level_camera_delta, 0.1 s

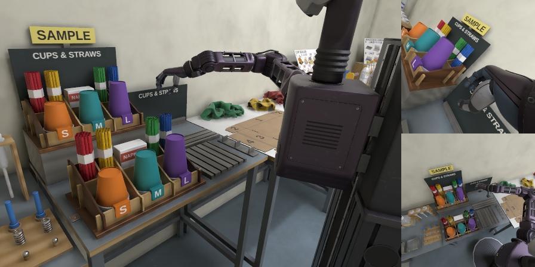R -132 238 983, -43 90 6, -88 -43 18, 30, tips 12 18 104, 17 60 105, 3 61 105, -10 61 102, -23 63 91. Base. Camera 452, 2 39 92, 100 -5 0

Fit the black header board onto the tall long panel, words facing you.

R488503551497518509501t500500500i500500500m500500500r500501500l500500500 B500500500
